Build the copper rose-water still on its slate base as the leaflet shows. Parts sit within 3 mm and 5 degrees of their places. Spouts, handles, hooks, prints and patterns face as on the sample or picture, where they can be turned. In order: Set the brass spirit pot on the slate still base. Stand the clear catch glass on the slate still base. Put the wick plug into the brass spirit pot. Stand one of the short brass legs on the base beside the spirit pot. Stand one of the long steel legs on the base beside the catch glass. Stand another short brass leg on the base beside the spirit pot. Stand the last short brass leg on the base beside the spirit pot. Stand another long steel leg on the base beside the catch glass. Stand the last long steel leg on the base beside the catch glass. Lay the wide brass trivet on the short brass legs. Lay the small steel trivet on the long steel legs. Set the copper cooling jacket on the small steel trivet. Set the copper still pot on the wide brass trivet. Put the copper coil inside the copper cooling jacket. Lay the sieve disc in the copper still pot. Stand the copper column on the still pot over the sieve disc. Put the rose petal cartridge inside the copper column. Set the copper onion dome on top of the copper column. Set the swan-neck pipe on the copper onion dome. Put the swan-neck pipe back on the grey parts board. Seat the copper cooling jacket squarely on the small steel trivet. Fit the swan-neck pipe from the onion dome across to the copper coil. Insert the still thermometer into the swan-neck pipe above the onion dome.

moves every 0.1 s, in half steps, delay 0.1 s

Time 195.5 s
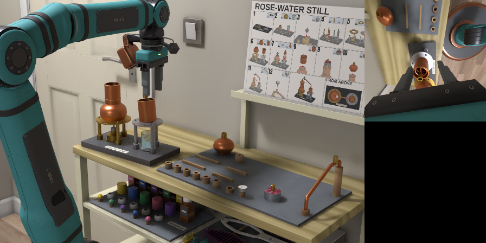C517 R480596631499600501454501411061

R603528407
R603528406
R602532405
R602534405
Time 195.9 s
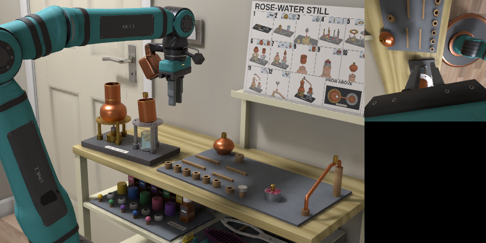C517 R497600616499600501454500411025

R602534405
R600534406
R600536406
R600538406
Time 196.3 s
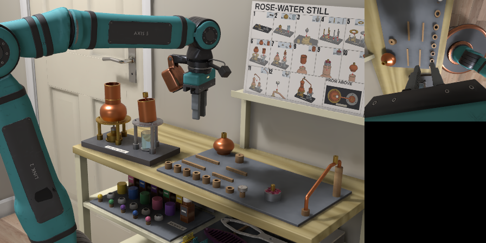C517 R514606600499600501454500411025

R601542407
R601542407
R601544407
R599546408
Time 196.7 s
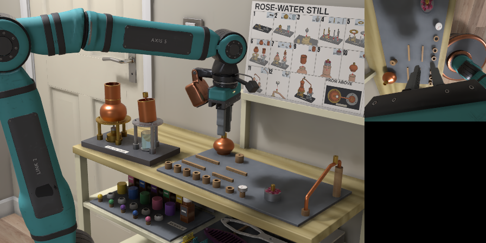C517 R529612587499600501454500411025

R597552409
R594554411
R587556419
R575556427
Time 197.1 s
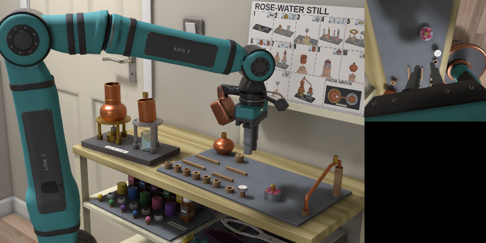C517 R547621571499600501454500411025

R557556446
R539550462
R520540478
R508528489
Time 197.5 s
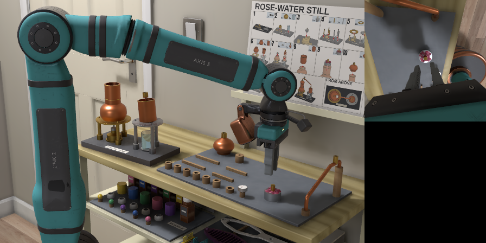C517 R558630560499600501454500411025

R501516497
hold
hold
hold
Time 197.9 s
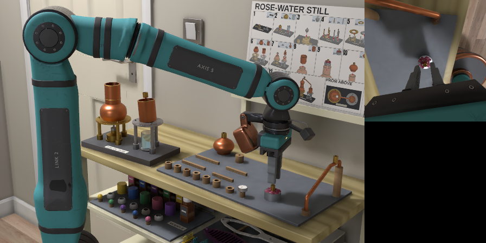C517 R559634559500600500454500411025

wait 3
R496498502
hold
hold
R496496502
hold
hold
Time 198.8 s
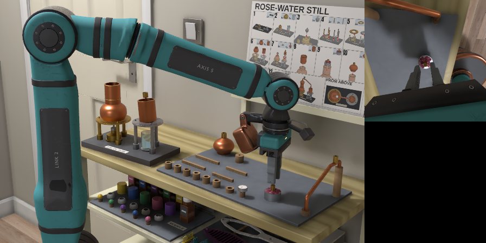C517 R559634560500600500454500411025

hold
R497512499
R497524499
R497530499
R497528499
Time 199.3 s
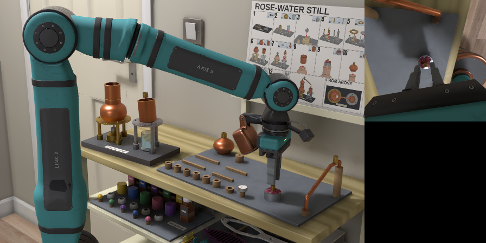C517 R559636560500600500454500411025

R497518499
hold
hold
R498498501499500498474
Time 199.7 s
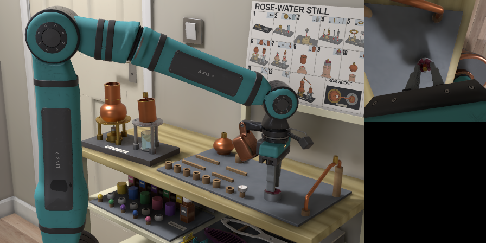C517 R559640559500600500454500411025

hold
hold
hold
hold
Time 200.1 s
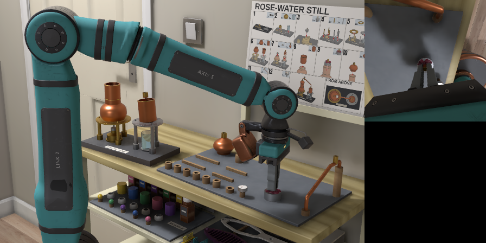C517 R559640560500600500454500411009

hold
R497486499
R495470503
R484444513
R469424527
R450410546
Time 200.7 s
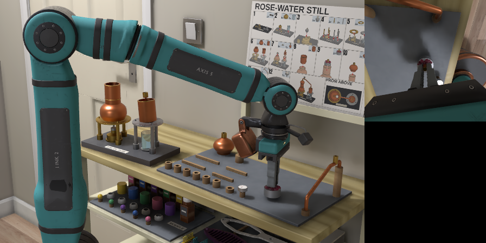C517 R558637560500600500454500411009

R433410562
R420414571
R412422577503498501500
R407428582
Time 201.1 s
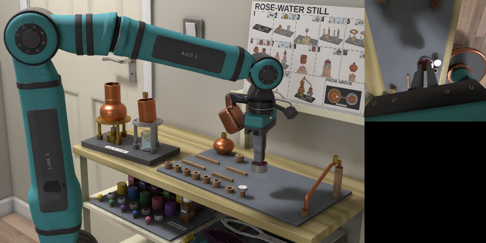C517 R549622569501600499454500411009

R404434585
R404438585
R402442586
R401446587
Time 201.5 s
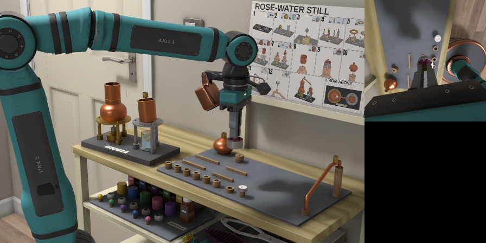C517 R534611583501600500455500411009

R400448589
R400450589
R399452588
R400454589
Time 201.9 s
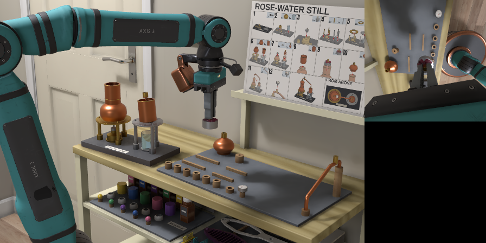C517 R520603595501600500455500411009

R398456590
R398458590
R398460590
R398462590
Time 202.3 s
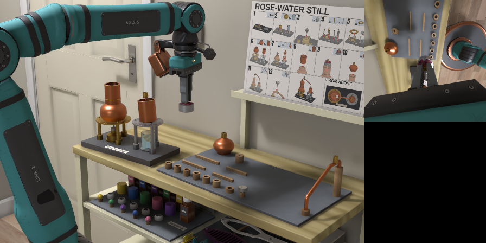C517 R503596610501600500455500411009

R396464591
R396466591
R394468592
R394468592
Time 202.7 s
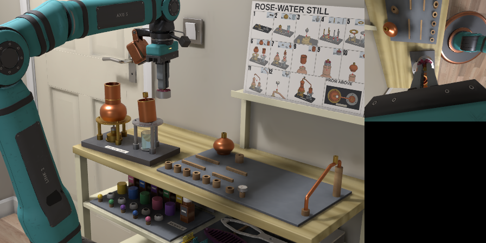C517 R484589627501600500455500411009

R395472594
R395474594
R395478594
R394482592
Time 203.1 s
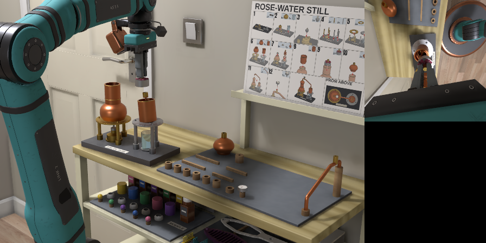C517 R467584642501600500455500411009

R398488590
R408498580
R423506569
R444518549
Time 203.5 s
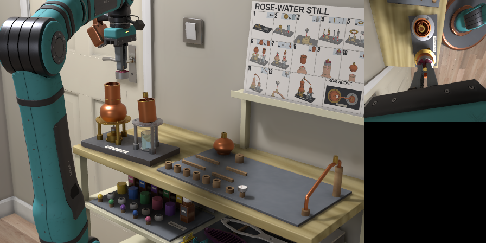C517 R451582657501600500455501411009

R464524530
R482524514
R491520505
R498510501
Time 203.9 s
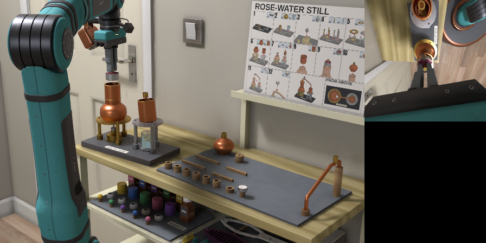C517 R444585664501600500455500411009

hold
hold
R499498498
hold
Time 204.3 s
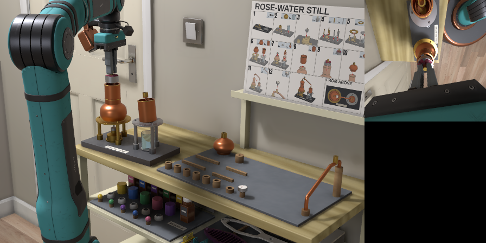C517 R443587664500600500455500411009

hold
hold
hold
R502498495
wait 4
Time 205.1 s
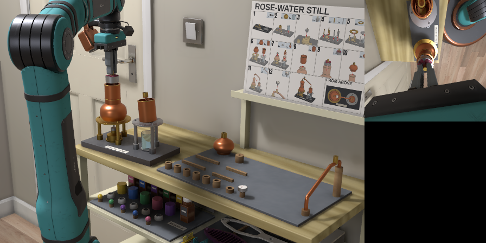C517 R444587664500600500455501411009

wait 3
R499500498
R497504499
R497508499
R499510498
R498510496
R498510496
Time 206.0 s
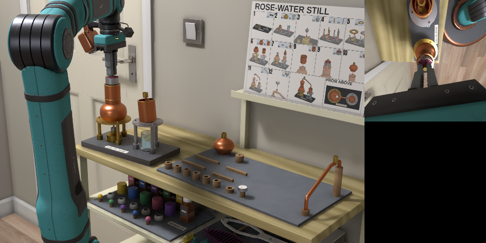C517 R443589664500600500455501411009

R498512496
R499512498
R501512497
R499512498
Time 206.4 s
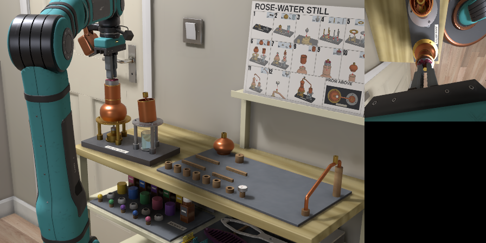C517 R443591664500600500455500411009

R499512498
R499512498
R499512498
R501512497
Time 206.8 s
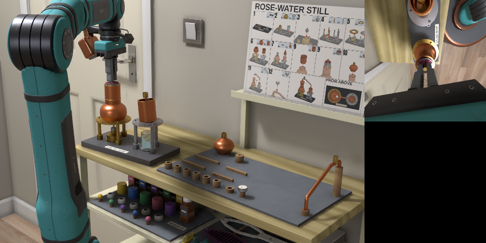C517 R443593664500600500455501411009

R499512498
R499510498
R498510496
R498512496
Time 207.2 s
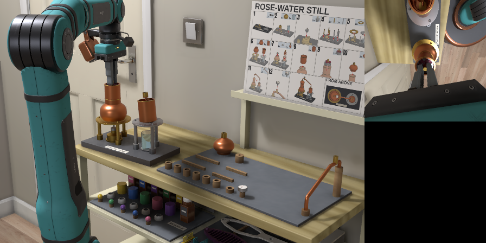C517 R443596664500600500455500411009

R498512496
R499512498
R499512498
R501510497
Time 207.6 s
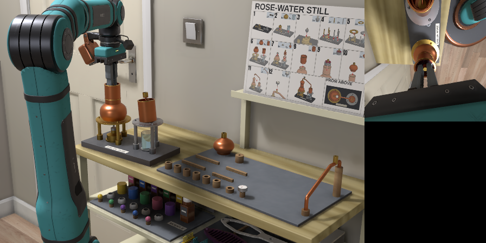C517 R443598664500600500455501411009

R501508497
hold
R499500498
hold
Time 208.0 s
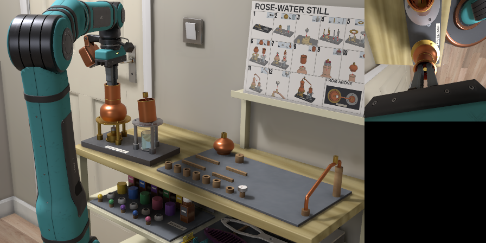C517 R443600664500600500455500411009

hold
R499500498500500500510
R499500498500500500504
hold
hold
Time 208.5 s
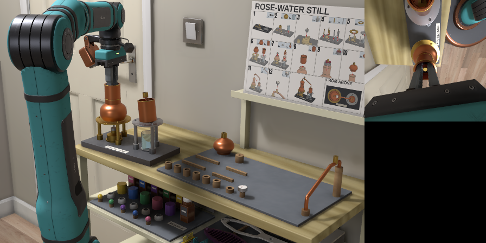C517 R443600664500600500455500411013

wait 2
R499488498
R499476498
R501464497
R507458496
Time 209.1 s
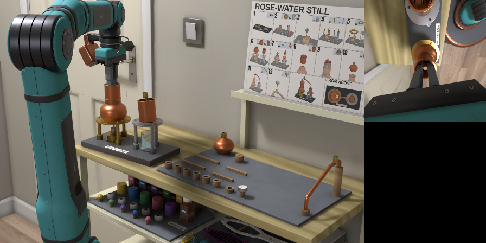C517 R443598664500600500455500411013

R533466490
R563476484499500498500
R596494476497500495500
R615508471495500491500
